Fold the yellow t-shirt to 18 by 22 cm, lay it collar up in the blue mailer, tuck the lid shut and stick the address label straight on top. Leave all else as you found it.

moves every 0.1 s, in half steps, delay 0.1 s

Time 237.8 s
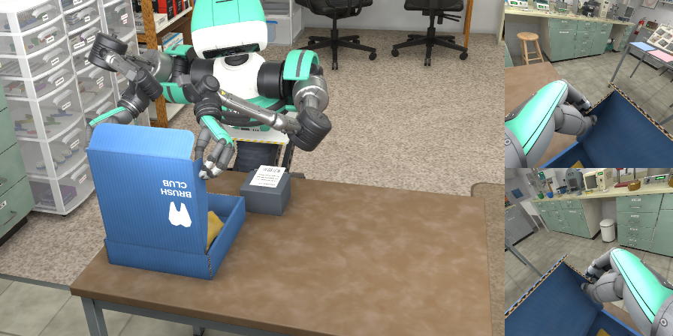C529 R402654555501564423400499498000t515541624i522556626m505553624r487550621l472551609e387627667 L464657537457566439418501558000t516459624i521444627m504448625r488453620l473451609e529670612

R520508517494490502500 L494506521491504505500t498481492m500503499
R523508520493492504500 L496508522490504504500
R521508521493494504500t497518492i499488496 L495510525489504502500
R521510524490494504500 L496512530489504502500
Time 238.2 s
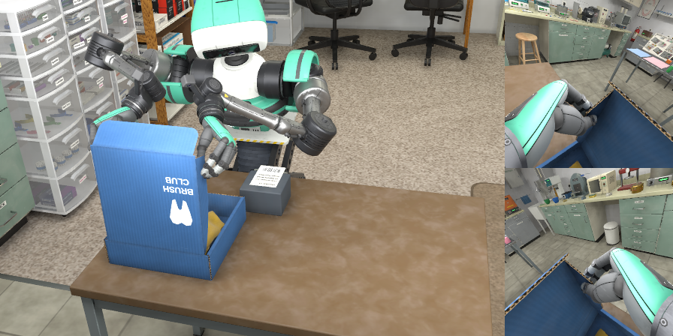C529 R404655559502560420400496495000t515541624i522557626m505554625r487549620l472551609e383627670 L464658541456561434418503557000t516459624i521443627m504447625r488453620l473451609e532673612

R519512526490494504500e479514510 L499514530490506504500
R519514526490494504500e474524509 L498516531489506502500
R517514525490494504500e473532505 L499518533489506502500e530518504
R517516525490494506500e474534504 L499520533487506500500
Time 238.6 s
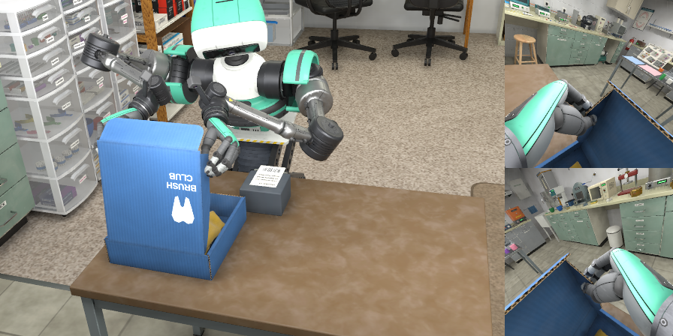C529 R406657565500553415400492495000t515542624i522558626m505554625r487549620l472551609e379629673 L466659546455554429418507557000t516459624i521443627m504447626r488453620l473451609e537678613

R517516525490494506500e476536502 L501520531489506499500
R518516524491494505500t498517492m500489494e477534504 L499522530490506501500
R515518521491494505500e479536503 L498524528492506499500
R514520519492494507500e483532502 L497526527490508498500
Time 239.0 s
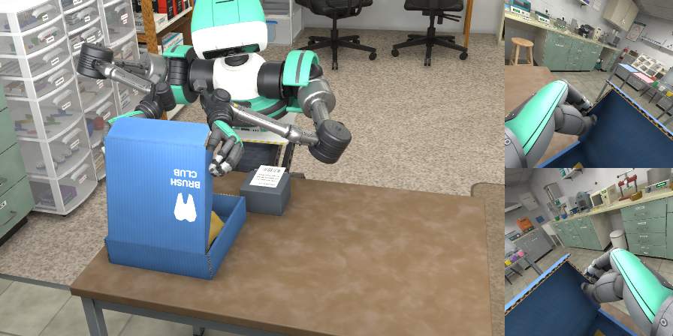C529 R408660571499546411401488494000t515542624i522558626m505554625r487549620l472551609e374636674 L468662552454546424419512557000t516459624i521443627m504447626r488453620l473451609e543681614

R514518519494494505500e487522503 L497526524490506498500t497483492
R513518518495494504500e490518504 L498526523493506498500
R512516514497496505500e492518499 L496524520496506498500
R511510506498496504500e495514497 L492520512
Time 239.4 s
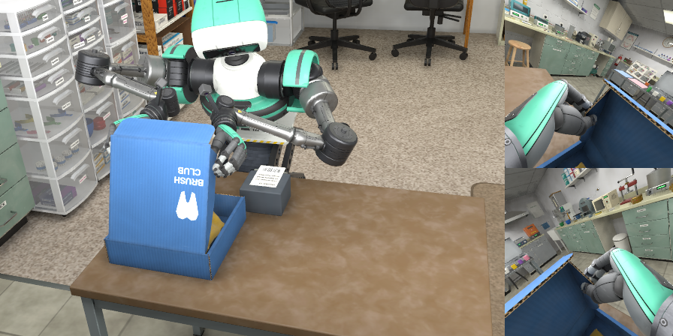C529 R409663576499541409402484494000t515541624i522558626m504553624r487549620l472551609e371641674 L469665557453540421419517557000t516459624i521442628m504448626r488453620l473451609e548684616

L491514505
hold
hold
Rt499517493i498487495m501491495 Lt496483493
hold
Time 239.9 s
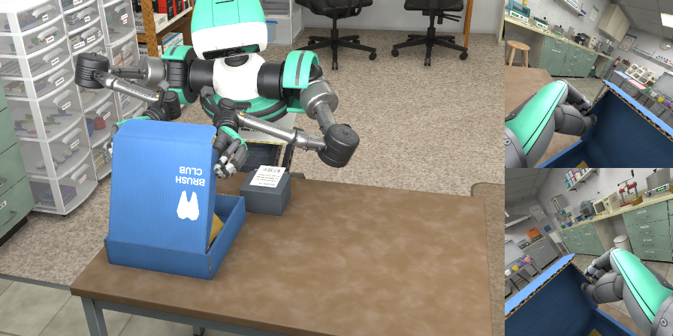C529 R409664577498539408402482494000t515541624i522558626m504553624r487549620l472551609e370643674 L469666559453539421420518557000t516459623i521442628m504448625r488453620l473451609e549685616

Ri499485495
Ri499484494
R507502496
R508504501498496501500i499486495 L491514505499506498500
R511510506497496503500i499485494e496518498 L494518511496506498500t495484493
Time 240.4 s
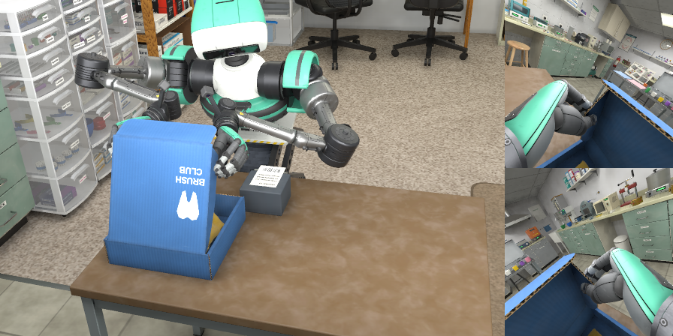C529 R410664577498539408402482494000t516541624i521557626m505553624r487549620l472551609e370643674 L469666559453539421420518557000t516459624i521442628m504448625r488453620l473451609e549685616

R512514511495496504500i499486495e492524499 L496520514495504497500
R512516514494496505500e490526501 L495522515495504497500
R513520515494496505500e493526498 L496526517493504498500
R513520515494496505500e496522498 L496526520493506498500
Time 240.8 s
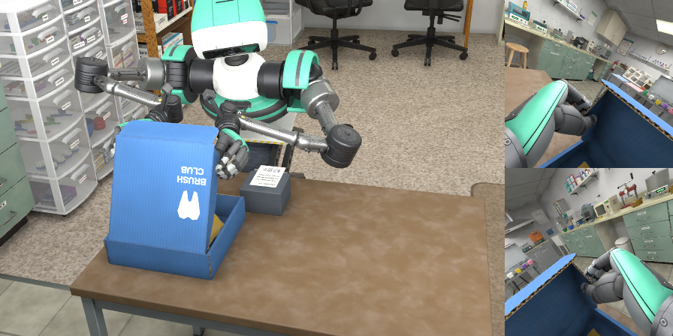C529 R410666580498535406402479495000t516541624i522558626m505553624r487549620l472551609e369647674 L470668561453535419420521556000t516459624i521442628m504448625r488453620l473451609e551687617

R513522515494496508500e493532498 L497528518493504498500
R512522516494496508500e496536498 L497528518490504498500
R513528518494496508500e493542498 L497532521492504497500
R513526518494496508500e494540500 L497530521492504497500
